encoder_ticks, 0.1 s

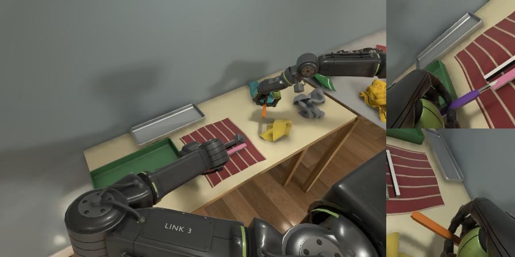R joints 87 55 -96 100 85 -44 3, 523 -196 883, 0 1 -100, 73 68 0, 3, tips 18 31 106, 19 55 108, 7 44 65, -10 41 58, -21 41 52. L joints 93 52 -112 130 -140 71 -88, 429 174 860, -1 0 -100, -100 -1 1, 1, tips 17 -34 107, 18 -57 108, 6 -44 65, -10 -42 57, -22 -41 52. Torso joints 380. Base. Camera 53 390 1515, 59 -32 -74, -50 -87 -2
3033,2677,954,3183,3017,1543,2080,3,18,31,106,19,55,108,7,44,65,-10,41,58,-21,41,52,3110,2642,771,3523,459,2854,1043,1,17,-34,107,18,-57,108,6,-44,65,-10,-42,57,-22,-41,52,380,0,0,2048

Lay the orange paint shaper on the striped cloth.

3040,2695,944,3246,2888,1527,2285,0,18,33,105,20,51,106,7,44,65,-10,41,58,-21,40,53,3098,2559,795,3485,473,2882,1074,0,18,-39,105,19,-53,106,6,-44,65,-10,-42,57,-21,-40,53,380,0,0,2048
